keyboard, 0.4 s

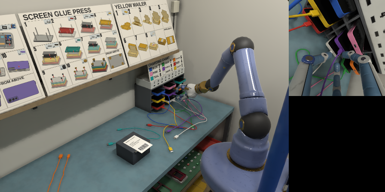R 219 670 1355, -63 53 58, 40 -42 81, 30, tips 0 -23 146, 21 12 147, -19 11 147. Base. Camera 759, 0 45 89, 100 0 0

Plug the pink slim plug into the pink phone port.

> d11 r7 s8 k1 l1 x10 thumb 0 3 0 index -6 -4 0 middle 4 -2 0
